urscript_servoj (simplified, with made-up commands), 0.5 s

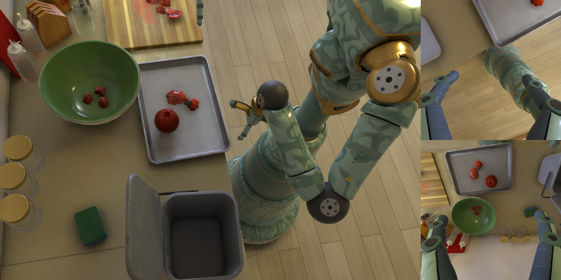R joints 128 23 -106 80 124 -97 -35, 397 -60 543, 0 0 -100, 0 100 0, 83, tips 0 -50 96, 0 49 97. L joints 40 45 -53 136 -123 102 -45, 281 97 279, 15 -13 -98, -48 -88 5, 63, tips 0 37 96, 0 -37 97. Torso joints 666. Camera 523 501 1115, -16 -40 -90, -98 17 10
right: servoj([2.2382, 0.3953, -1.8431, 1.3970, 2.1631, -1.6860, -0.6193])
right: rq_move(0)
right: set_thumb([0.000, -0.050, 0.096])
right: set_index([0.000, 0.049, 0.097])
left: servoj([0.7018, 0.7798, -0.9278, 2.3779, -2.1407, 1.7734, -0.7876])
left: rq_move(63)
left: set_thumb([0.000, 0.037, 0.096])
left: set_index([0.000, -0.037, 0.097])
set_torso([0.666])

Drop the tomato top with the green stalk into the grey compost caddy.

right: servoj([2.2398, 0.3959, -1.8418, 1.3982, 2.1644, -1.6874, -0.6180])
left: servoj([0.8185, 0.3525, -1.1718, 1.9927, -2.3608, 1.6248, -0.9864])
